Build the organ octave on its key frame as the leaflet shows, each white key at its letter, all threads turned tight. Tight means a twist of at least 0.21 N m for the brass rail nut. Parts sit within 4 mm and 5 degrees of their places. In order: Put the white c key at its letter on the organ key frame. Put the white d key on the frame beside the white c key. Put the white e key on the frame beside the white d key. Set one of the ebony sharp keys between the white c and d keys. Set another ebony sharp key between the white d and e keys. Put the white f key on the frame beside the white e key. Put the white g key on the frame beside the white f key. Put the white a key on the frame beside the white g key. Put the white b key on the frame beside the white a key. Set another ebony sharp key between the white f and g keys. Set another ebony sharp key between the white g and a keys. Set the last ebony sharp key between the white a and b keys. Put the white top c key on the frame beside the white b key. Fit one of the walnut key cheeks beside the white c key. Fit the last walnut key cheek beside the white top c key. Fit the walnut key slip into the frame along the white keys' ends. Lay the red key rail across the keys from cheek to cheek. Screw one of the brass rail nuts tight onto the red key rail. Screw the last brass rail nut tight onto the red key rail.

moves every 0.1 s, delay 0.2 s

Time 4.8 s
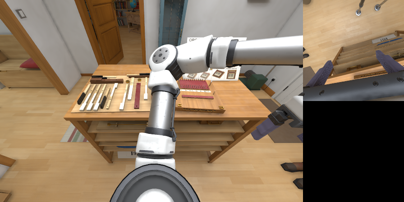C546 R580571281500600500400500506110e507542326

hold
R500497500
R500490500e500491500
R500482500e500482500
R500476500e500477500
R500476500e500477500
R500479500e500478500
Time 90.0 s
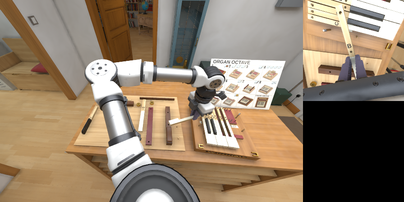C546 R552615330500600501538500408011e458551321

R563500498501464500500e563505515
R563501498501464500500e563502509
R562501498501465499500e561497502
R559502498501466499500
R547505499501472499500
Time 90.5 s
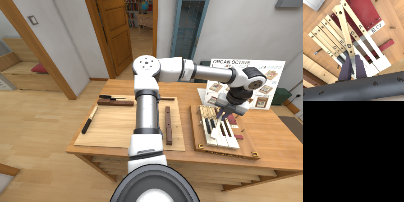C546 R585615329500600500587501450011e491552330

R531507499500482499500
R516508500500490499500
R508505501500494500500
R505503501
R502501500500499500500
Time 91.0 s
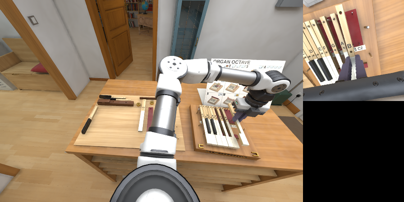C546 R603618328500600500599500484011e512552329

hold
hold
hold
R500506500
R500512500
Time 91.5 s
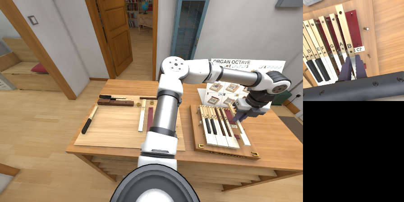C546 R604618328500600500599500486011e513552329

R500513499
R500510499
R500509500
R500510500
R500512500
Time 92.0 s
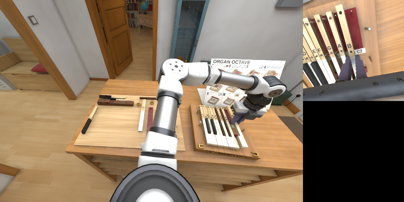C546 R604623328500600500599500486011e513554330

R500511500
R500507500
hold
hold
R500501500500500500510
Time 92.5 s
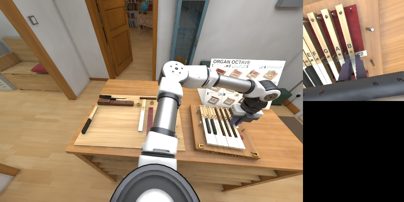C546 R604628328500600500599500486011e514557330

R500501500500500500506
hold
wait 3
R500494500
R500483500
R496474501500501500496
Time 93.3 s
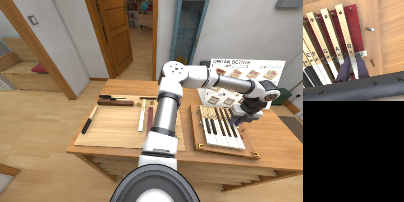C546 R604628328500600500599500486017e514557330

R489469504501503500500
R476473508500506500500
R460483513500510500500
R447493517500512500500
R441498518500514500500
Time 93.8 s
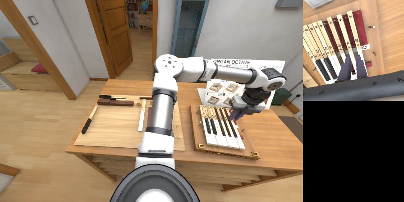C546 R597615330501600501598500480013e508551329

R440499519499515500500
R440500519499515501500
R440500519500514501500
R440500519500514500500e445509487
R440500519500515500500
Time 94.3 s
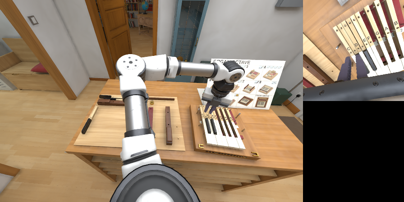C546 R566614340501600501590500456013e479550328

R440500519500515501500
R440500519500514501500
R440500519500514501500
R440500519500515500500
R440500519500515501500
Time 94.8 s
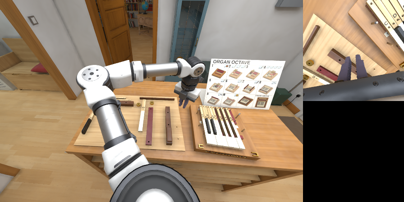C546 R535614350501600501575500434013e452554319

R440500519500515501500
R440500519500515501500
R440500520500514500500
R440500519500514500500
R440500519500515501500
